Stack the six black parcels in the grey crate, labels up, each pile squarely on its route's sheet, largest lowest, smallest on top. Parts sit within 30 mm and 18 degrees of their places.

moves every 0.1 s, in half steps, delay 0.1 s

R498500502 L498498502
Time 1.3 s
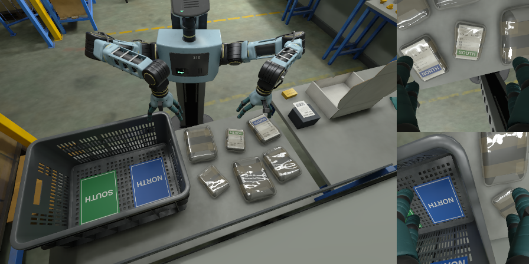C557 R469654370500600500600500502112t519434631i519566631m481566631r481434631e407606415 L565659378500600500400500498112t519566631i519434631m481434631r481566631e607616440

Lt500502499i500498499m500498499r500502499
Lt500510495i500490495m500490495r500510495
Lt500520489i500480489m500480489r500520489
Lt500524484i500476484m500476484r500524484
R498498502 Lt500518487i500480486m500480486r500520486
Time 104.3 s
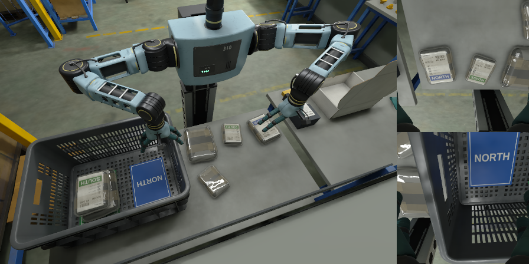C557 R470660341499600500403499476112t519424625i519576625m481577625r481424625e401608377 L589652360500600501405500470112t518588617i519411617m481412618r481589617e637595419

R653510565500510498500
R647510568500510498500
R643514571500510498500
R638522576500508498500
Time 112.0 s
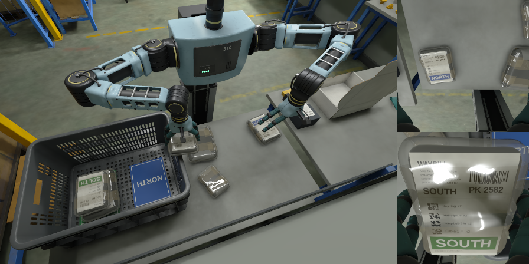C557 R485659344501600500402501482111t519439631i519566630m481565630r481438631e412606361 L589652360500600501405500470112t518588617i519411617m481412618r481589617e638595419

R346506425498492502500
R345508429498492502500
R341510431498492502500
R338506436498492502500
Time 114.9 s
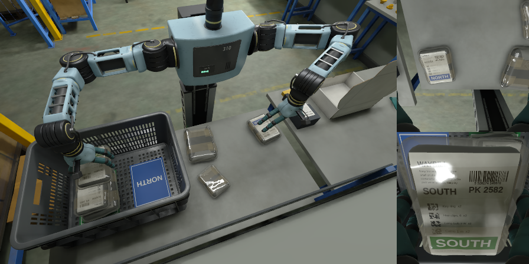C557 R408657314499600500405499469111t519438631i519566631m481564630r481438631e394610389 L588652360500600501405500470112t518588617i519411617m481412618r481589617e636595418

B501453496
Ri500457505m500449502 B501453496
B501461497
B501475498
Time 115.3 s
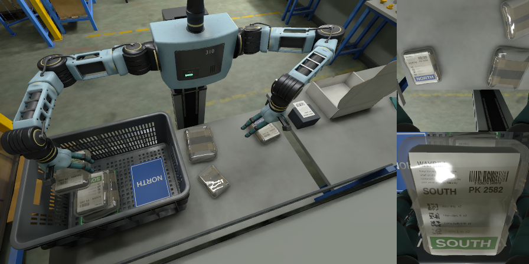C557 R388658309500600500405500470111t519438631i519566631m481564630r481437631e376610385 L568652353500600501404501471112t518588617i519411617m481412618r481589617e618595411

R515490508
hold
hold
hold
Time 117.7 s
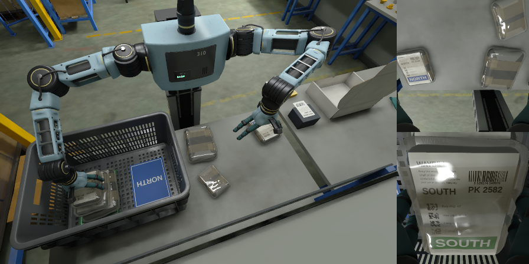C557 R383704307500600501405500470111t519438631i519565631m481564631r481437631e373613374 L563652351500600501404500472112t518588617i519411617m481412618r481589617e613595409

hold
hold
R500500502
hold
hold
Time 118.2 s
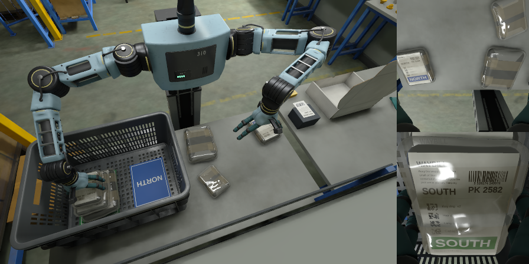C557 R383705307499600500405499470111t519438631i519565631m481564631r481437631e374613374 L563652351500600501404500472112t518588617i519411617m481412618r481589617e613595409

R500498502t500513503i500479505m500474505r500520504
R500496502t500501500i500501500m500501500r500501500
R500494502t500498500i500502500m500502500r500498500
R500490502t500496500i500504498m500504499r500496500
R503480504t500490496i500508495m500508496r500491496
R503466504t500487494i500511493m500511494r500489494
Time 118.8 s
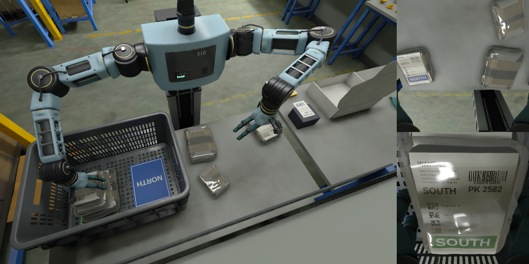C557 R383704307500600500405500470112t519433630i519569629m481568630r481433630e373613374 L563652351500600501404500472112t518588617i519411617m481412618r481589617e613595409

R501442504t500492496i500506497m500507496r500492496
R500418502i500502499m500503498r500496498
R500390502
R502368502t500501500i500499500
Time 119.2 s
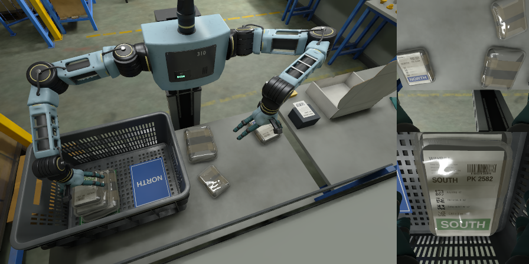C557 R383695307500600500405500470112t519424625i519577625m481576625r481424625e372612377 L563652351500600501404500472112t518588617i519411617m481412618r481589617e613595409

R502352502r500501500
R501348504e495496519
R501360504e497498508
R501380504e498500500
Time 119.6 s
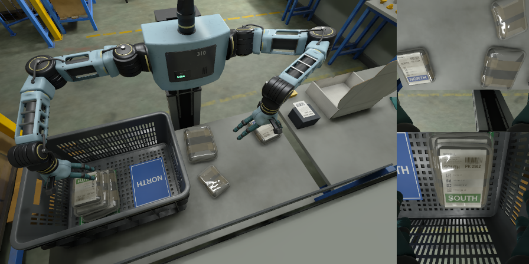C557 R383671307500600499405499470112t519425625i519576625m481576625r481425625e370610382 L563652351500600501404500472112t518588617i519411617m481412618r481589617e613595409

R502410502e499496494
R502440502e501496492
R502466502e499498494
Re499500496
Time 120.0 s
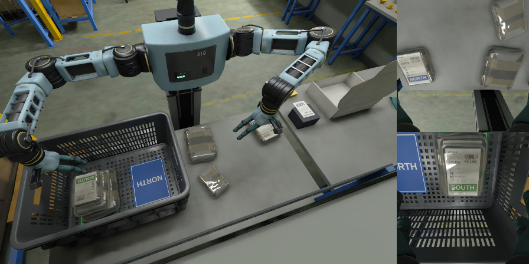C557 R383657307500600500405500470112t519425625i519576625m481576625r481425625e370609383 L563652351500600501404500472112t518588617i519411617m481412618r481589617e612595409

hold
hold
hold
hold
B496504497
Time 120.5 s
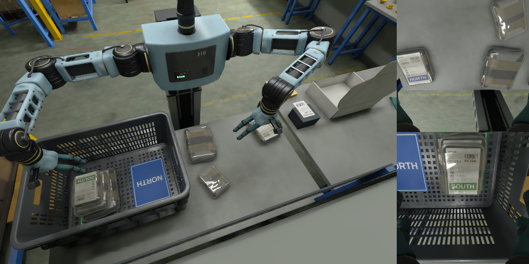C557 R383656307500600500405500470112t519425625i519576625m481576625r481425625e371609382 L563652351500600501404500472112t518588617i519411617m481412618r481589617e613595409

B488512492
B480522486
R506492513 B472530481
B465537476
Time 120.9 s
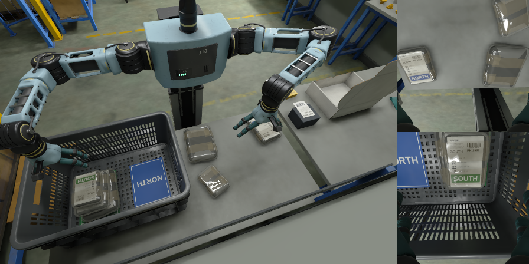C557 R383657316500600500404500473112t519425625i519576625m481576625r481425625e372609390 L564652355500600501403501474112t518588617i519411617m481412618r481589617e615595412

B460543473
B456548470
B454551468
B453551467
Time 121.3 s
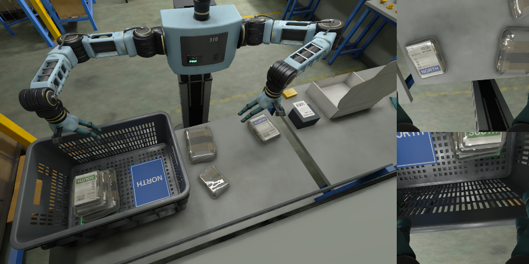C557 R387656347500600500402500481112t519425625i519576625m481576625r481425625e382609419 L571652371500600501402500482112t518588617i519411617m481412618r481589617e625595422

B455550469
B457547471
B461543473
B466536476
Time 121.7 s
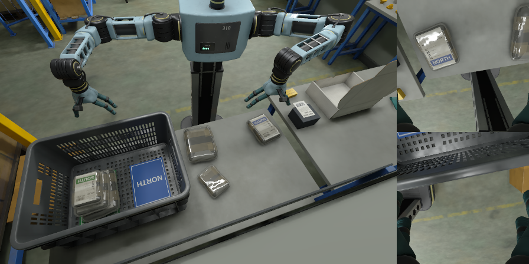C557 R394656376500600500401500488112t519425625i519576625m481576625r481425625e396609452 L579652386500600501401500490112t518588617i519411617m481412618r481589617e639595433

B473529481
B481521487
B489512492
hold
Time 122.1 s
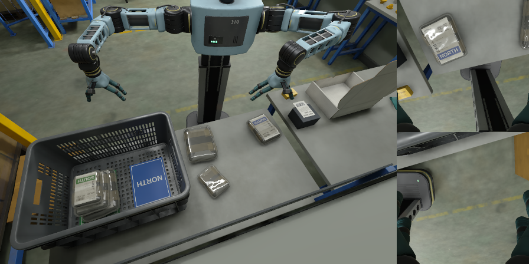C557 R401655398499600500400499494112t519425625i519576625m481576625r481425625e406609472 L586652396500600500400500496112t518588617i519411617m481412618r481589617e647595439

hold
hold
hold
hold
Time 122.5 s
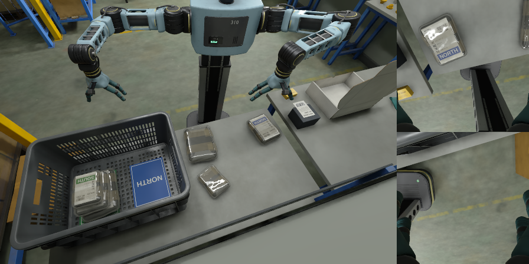C557 R400656397500600501400500495112t519425625i519576625m481576625r481425625e407609473 L585652395500600501400500496112t518588617i519411617m481412618r481589617e648595440

hold
hold
hold
hold
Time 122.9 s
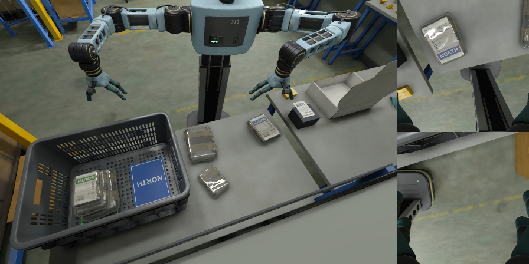C557 R400656398500600500400500495112t519425625i519576625m481576625r481425625e407609474 L585652396500600501400500496112t518588617i519411617m481412618r481589617e648595440

R514500500t500504503i500496503m500495503r500504503 L490508503t500489507i500511507m500511507r500489507
R534500499500500498500 L477518507499502504500t500487508i500513508m500513508r500488508
R566504497497502494500t500505503i500496503m500495503r500504503 L449538511497504506500t500489507i500512507r500489507
R596508493497502492500t500506503i500495503m500496503r500505503 L423558515493506511500t500489507i500509506m500510506r500492505
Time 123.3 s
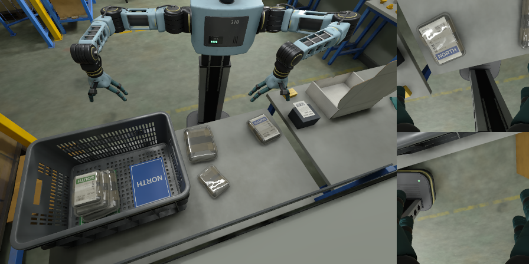C557 R402656397500600500400500495112t519427627i519573627m481573627r481427627e407609474 L584653396500600501400500496112t518580623i519418622m481419622r481582622e647595439

R628512488496504488500i500494503m500496503r500505503 L398578518494506513500t500495503i500512507m500511506r500492505
R649516485496504486500m500496501r500505502 L380592521492508515500t500494503i500505503m500505503r500492504
R661516483496504484500t500509503i500484505m500485504r500516505 L368600525492508517500t500495502i500506503m500504502r500493504e431532429
R667516485496504484500t500502501i500494502m500493503r500507502 L364602525491508519500t500498501r500495502e419538429
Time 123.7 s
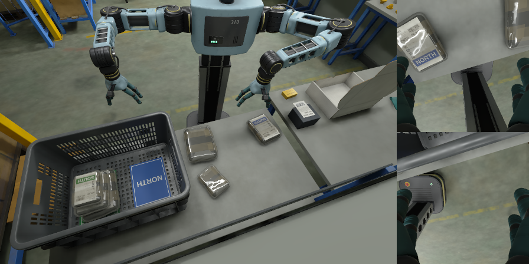C557 R423659395505600498400505497112t519433630i519567631m481567630r481433631e407609472 L566667398493600497400493500112t518570629i519430629m481430629r481571628e641598431

R669516484496506484500t500498500i500502499m500502500r500498499 L364602525493508519500t500491503i500516505m500514505r500484505
R671518484494506483500t500496499r500493498 L366600525493508519500t500498501i500505502m500504502r500494502
R673518484494504483500 L366600525493508519500t500500501i500499500m500500501r500501500
R673518484494504483500 L366600525491508521500
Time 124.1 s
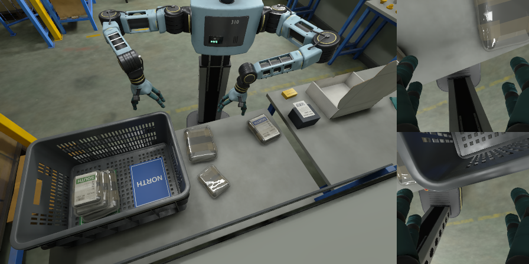C557 R451662391513599495401513499112t519434631i519565631m481565631r481435631e408609464 L544684402484599494401484505110t518564631i519439632m481437632r481561632e627605419

R672518486494504483500i500501500e527504407 L368604525491508519500m500497499
R666522485494504483500e535504406 L374606524493508519500
R646540488494504485500e537506416 L392602521492508517500
R622562491494504485500 L414594518494506515500
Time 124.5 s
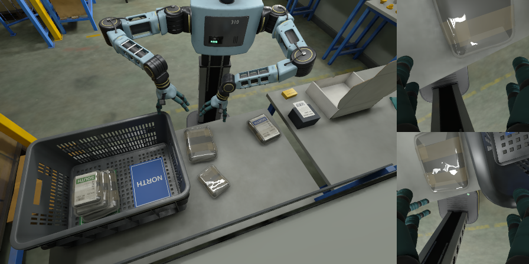C557 R478665388521597492402521501112t519433631i519567631m481566631r481433631e412610449 L522701405474596492404475510112t518566631i519434631m481434631r481566631e609618413

R584594494494506485500 L445576514
R556634498493504481500m500485507 L471558506
R532678500496504474500i500482509m500472515 L490536497
R498500488499500494500t500493495i500482509m500473515r500493495 L505490489502500498500
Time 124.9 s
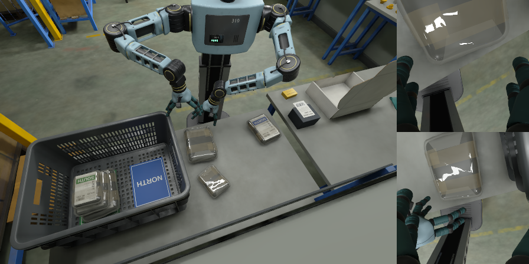C557 R490670388517598487402517502112t519433631i519587619m481592615r481433631e418611438 L513712409469595490405471513112t518566631i519434631m481433631r481566631e599628413

Ri500479511m500468517 L503476494502500498500
Ri500479510m500466516r500494496
Ri500483507m500469513
Rt500499500m500469512
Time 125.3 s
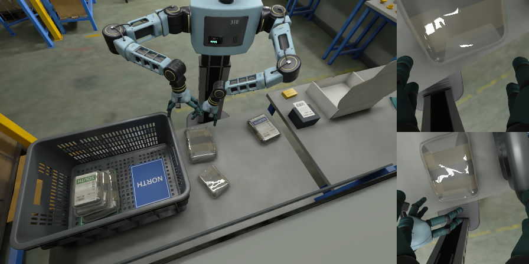C557 R488669386514598487401514504112t519427626i519574626m481581622r481427627e419611436 L513710407470595491405472513112t518566631i519434631m481433631r481566631e600627413

R508506499m500470511r500499500
R506506499m500471510
R506506499i500492504m500471510
R506506499i500494503m500472510
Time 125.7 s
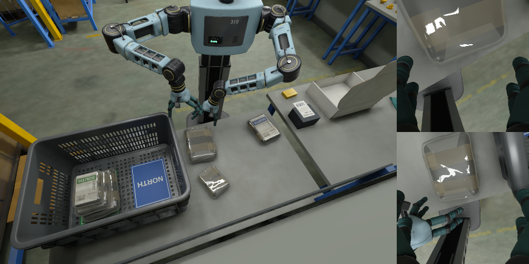C557 R488669386515598487401516503112t519426626i519569628m481575625r481426626e418610437 L513710407470595491405472513112t518566631i519434631m481433631r481566631e600627413

R506504499i500496503
R504504499i500498502m500473509
R504504499i500500501
R504502499i500501499m500476508
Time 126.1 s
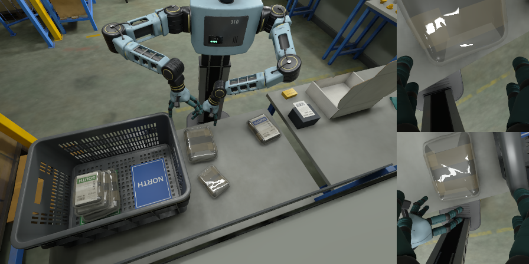C557 R488668386516598487401516503112t519426626i519567630m481571628r481426626e418610438 L513710407470595491405472513112t518566631i519434631m481433631r481566631e600627413

R502502500i500502499m500480506
R500500500t500503502i500496502m500494503r500504502 L502500500
R498496502t500504503i500496502m500511498r500505503 L511500505
R502488502t500505503i500497502m500515496r500505503 L525502509
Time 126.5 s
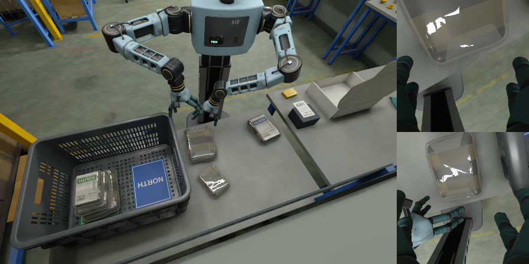C557 R488668386518597487402518503112t519428627i519569629m481552635r481427627e417610439 L514710407470595491405471513112t518566631i519434631m481433631r481566631e600627413

R512478500502496498500t500505503m500513497r500504503 L555504517500502500500
R526466496502494502500t500502501m500504499r500502501 L586508524
R553464487507486509500t500496498i500504498m500506498r500496498 L620512532498504502500e604484524
R578474477510476517500t500483491i500517491m500518491r500484491 L643514539498504502500e622480537
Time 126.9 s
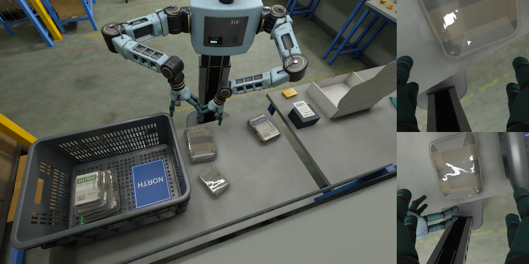C557 R489665386519597488402519501112t519432630i519567631m481565632r481432630e418610438 L520711409470595491405471513112t518566631i519434631m481433631r481566631e607626414

R597502468513468522500t500476485i500525484m500527483r500476485 L643514541
R602534465514466524500t500480485i500522484m500524483r500479485 L633514538500504500500
R585572472511472521500 L603510530
R558604484508480515500t500496496 L574508522500502500500
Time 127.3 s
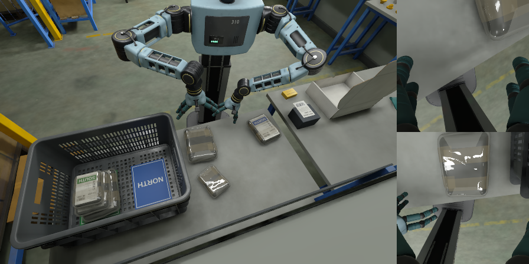C557 R505666381508600498401507485112t519408615i519590616m481590617r481409616e432608422 L545713415468594491406470516112t518566631i519434631m481433631r481566631e627623421

R527632492 L542504514
R506650499i500504497e531560488
R492658501e520564497
R488660502e518566501
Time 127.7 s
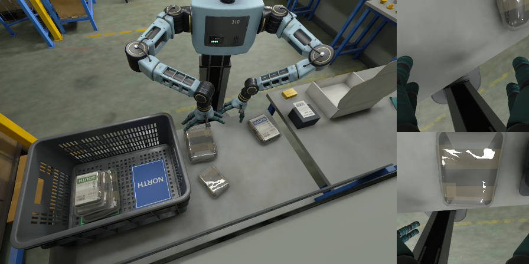C557 R510687379503600502402503479112t519406613i519593614m481594613r481406613e443615415 L553714417468594491406470516112t518566631i519434631m481433631r481566631e635622426

R488652504e519562503
R488640504
R490610503
R492578503
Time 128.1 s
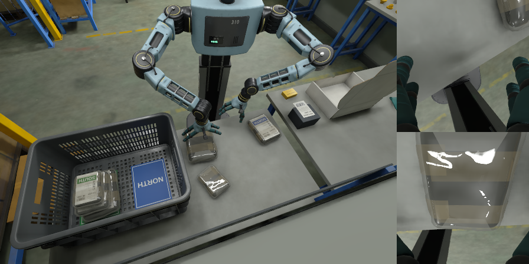C557 R509711379503600502402503479112t519406613i519595613m481594613r481406613e446625415 L553714417468594491406470516112t518566631i519434631m481433631r481566631e635622426

R496544503
hold
hold
hold
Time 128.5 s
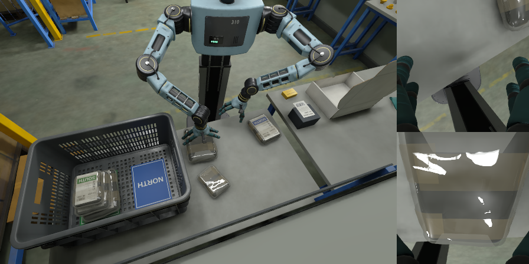C557 R508719379503600501402503479112t519406613i519595613m481594613r481406613e448630415 L553714417468594491406470516112t518566631i519434631m481433631r481566631e635622426

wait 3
R496500503 L498498502
L498500500
hold
hold
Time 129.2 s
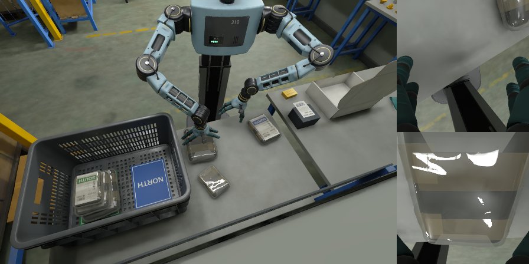C557 R508719379503600501402503479112t519406613i519595613m481594613r481406613e448630415 L553714417468594491406470516112t518566631i519434631m481433631r481566631e635622426

hold
R499510506498498502500
R497524508497498505500
R497544510
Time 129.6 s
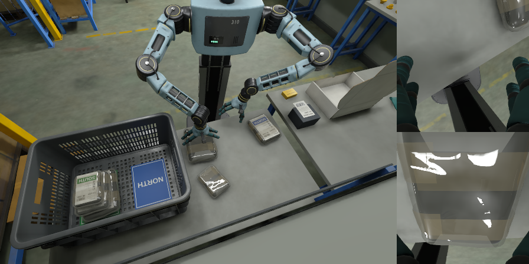C557 R508720379502600501402503478112t519406613i519595613m481594613r481406613e448630415 L553714417468594491406470516112t518566631i519434631m481433631r481566631e635622426

R499558508499498504500
R501556508
R499544506498500502500
R501524504
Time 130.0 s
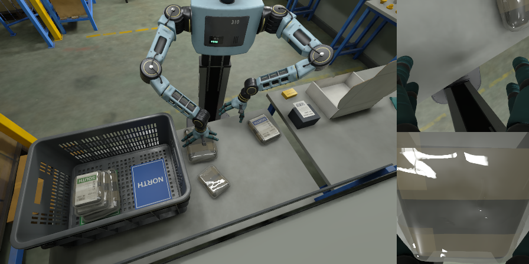C557 R508728380500600501403500477112t519406613i519595613m481594613r481406613e451634416 L553714417468594491406470516112t518566631i519434631m481433631r481566631e635622426

hold
hold
Rt500507505i500493505m500494505r500507505
Rt500513509i500486509m500487509r500513509
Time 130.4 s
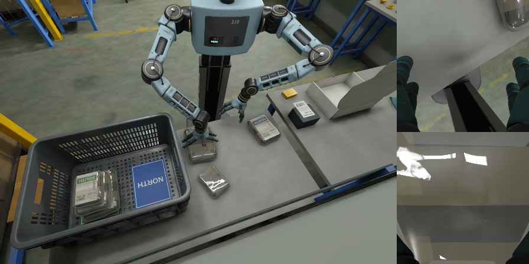C557 R507731380500600500402500478112t519406613i519594613m481594613r481406613e452636416 L553714417468594491406470516112t518566631i519434631m481433631r481566631e635622426

Rt500513508i500494504m500487508r500512507
Rt499500500i500500501m500499501r500498499
Rt500501501i500497503m500497502r500501501
Rt500502501i500493505m500496503r500502502 L498498502
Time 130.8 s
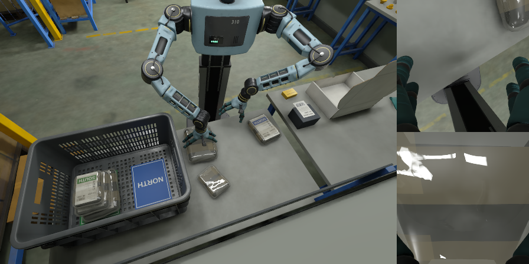C557 R508730380500600499402500478112t519412617i519592615m481591616r481409616e452636416 L553714417468594491406470516112t518566631i519434631m481433631r481566631e635622426

Rt500503502m500495504 L498498502
Ri500494505
Rr500503503
hold
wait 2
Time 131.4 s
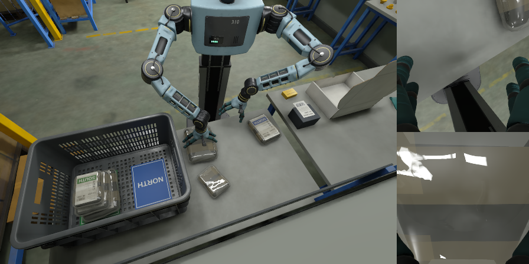C557 R508730380500600499402500478112t519412617i519591615m481591616r481410617e452636416 L553714417468594491406470516112t518566631i519434631m481433631r481566631e635622426

R508502503
R521502505500502500500
R542502510502504500500
R560502514502506500500
R577502517502508500500
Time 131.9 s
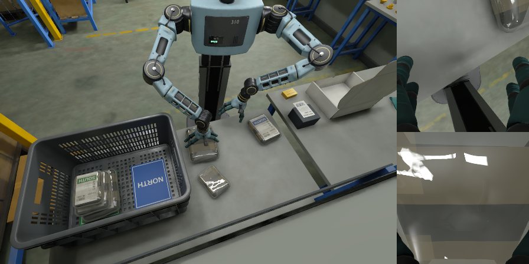C557 R511730381500600500402500479112t519412618i519592615m481591616r481410617e454636415 L552714417469595491406470516112t518566631i519434631m481433631r481566631e635622426

R586502520500508500500
R588502522500508500500
R579502519500508500500
R565502515500508498500t500501501i500493506m500494505r500502502
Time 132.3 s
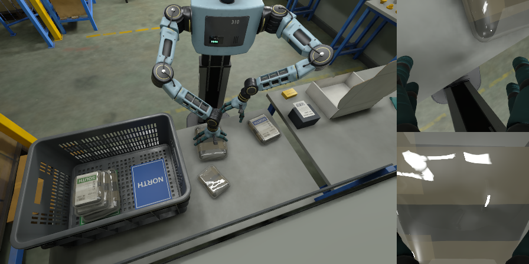C557 R525730384500600500401500484112t519412618i519592615m481591616r481410617e463638414 L553714417469594491406470516112t518566631i519434631m481433631r481566631e635622426

R548502511i500494504m500496504r500502501
R527500508t500501500i500498501m500499501r500501500
R513498506t500499499i500501499m500501498r500501500
R505496503t500496497m500503497
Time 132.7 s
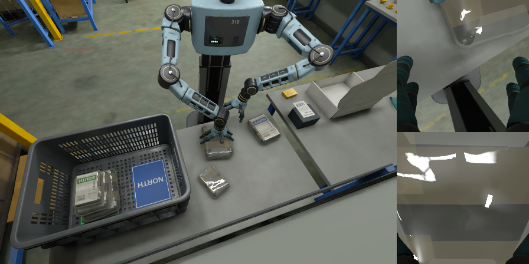C557 R532730385500600500401500487112t519412618i519592615m481592615r481410617e470640413 L553714417468594491406470516112t518566631i519434631m481433631r481566631e635622426

R501490504
R500478502500500500500t500497498i500499501
R500462502t500496497r500499500
R500436502i500501499r500497497
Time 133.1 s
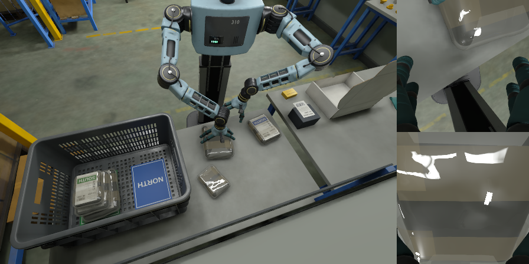C557 R533728385500600500401500487112t519408615i519592615m481593614r481410617e470639413 L553714417468594491406470516112t518566631i519434631m481433631r481566631e635622426

R498416502r500496497
R498418502i500502498r500497497
R498432502r500498498
R498458502
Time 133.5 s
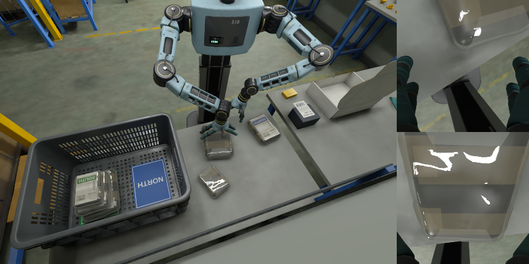C557 R533716385500600500401500487112t519405613i519594613m481593614r481407614e466634411 L553714417468594491406470516112t518566631i519434631m481433631r481566631e635622426

Rr500499499
hold
hold
hold
R493500505499504494500t500513509i500487509m500487509r500513509 L488500498500502500500
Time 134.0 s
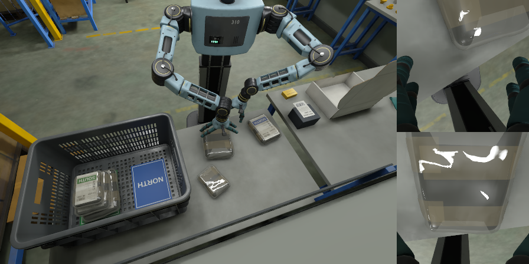C557 R533712385500600500401500487112t519405613i519594613m481593614r481406613e465631411 L553714417468594491406470516112t518566631i519434631m481433631r481566631e635622426

R483500510496510486500 L475500491
R464500519492518475500t500511507i500487508m500487508r500513508 L455498482500504500500e453498468
R449498525487526463500t500510506i500489506m500490506r500511507 L442498476500504498500e444500463
R438498533484532456500t500510506i500490506m500491505r500511507 L440498476500504498500e445500465
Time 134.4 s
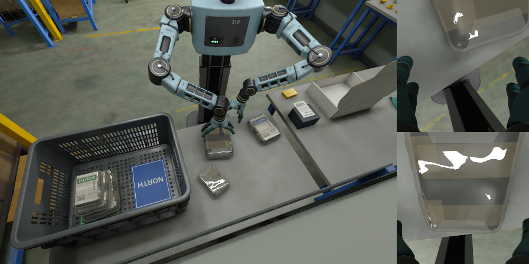C557 R531712386506600498401506491112t519418621i519582622m481581622r481417621e459632412 L550714416468594492406470517112t518566631i519434631m481433631r481566631e632623424

R438496535483532454500t500512507i500487508m500488507r500513508 L449498481
R450496531487526461500t500504502i500496502m500495503r500504502 L468498490
R465496523490520473500t500506503i500492504m500490505r500509504 L485498496
R482498515494512485500t500500501i500499500m500499500r500501500
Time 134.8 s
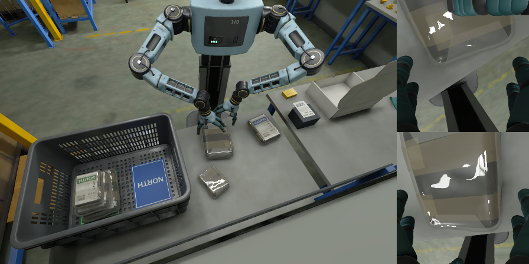C557 R521712391529595486405530506112t519429628i519570629m481571628r481429628e438632422 L541714412469595492406471519112t518566631i519434631m481433631r481566631e624623419

Rt500503502i500495503m500496502r500506503
Ri500498502m500499501r500502502
Rt500506502i500496502m500494503r500504502
Rt500502500i500500501m500500501r500500501
